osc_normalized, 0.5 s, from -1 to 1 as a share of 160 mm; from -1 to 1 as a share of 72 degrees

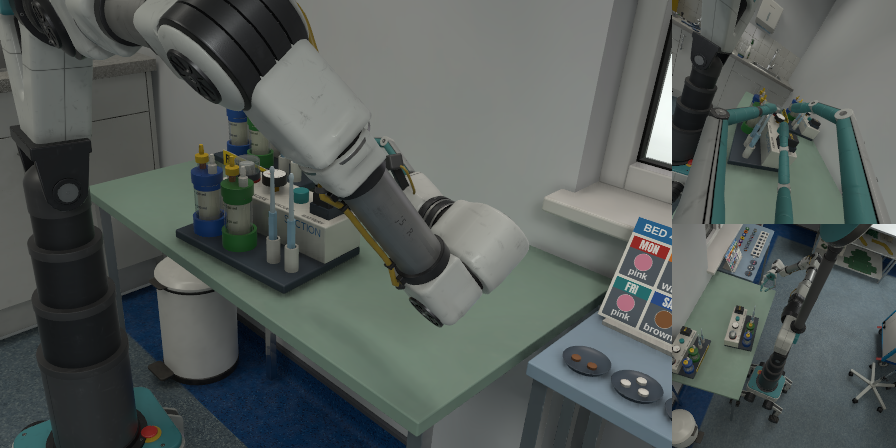R 302 -385 1055, 4 100 0, 100 -4 2, 26, tips 0 -20 200, 17 10 200, -17 10 200. Base. Camera -241 -1096 1394, 55 72 -44, 80 -59 3

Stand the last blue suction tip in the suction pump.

done
